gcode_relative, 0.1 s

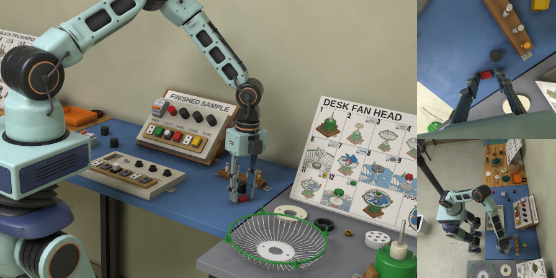R 445 -324 25, 0 0 -100, 92 -40 0, 42. Base. Camera -805 -987 704, 79 50 -35, 54 -84 5

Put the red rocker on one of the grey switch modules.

G91 G1 X0.0 Y0.0 Z0.0 A0.0 B0.0 C0.0 S1.9
